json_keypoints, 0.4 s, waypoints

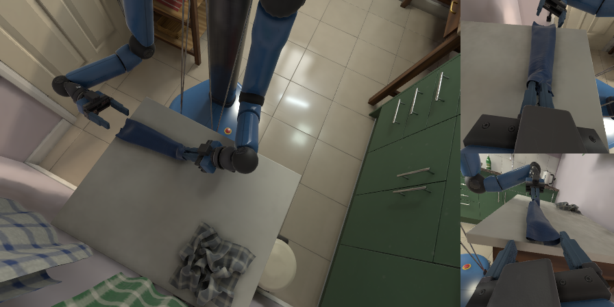R 451 -169 799, 7 100 -6, 91 -4 41, 82. L 456 137 827, 12 -80 -59, -99 -3 -17, 9. Base. Camera 606 305 1521, -30 -6 -95, -44 89 8
{"right": {"points": [442.2, -288.4, 805.7, 404.4, -166.7, 778.0, 497.6, -171.2, 820.3]}, "left": {"points": [440.8, 232.8, 898.0, 441.2, 136.4, 825.1, 470.1, 137.3, 829.9]}, "base": [0.0, 0.0, 0.000]}

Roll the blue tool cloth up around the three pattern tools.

{"right": {"points": [453.3, -288.8, 802.2, 403.0, -166.5, 789.4, 515.8, -171.6, 805.5]}, "left": {"points": [440.8, 232.6, 898.3, 443.6, 136.4, 825.6, 467.8, 137.2, 829.6]}, "base": [0.0, -0.2, 0.000]}
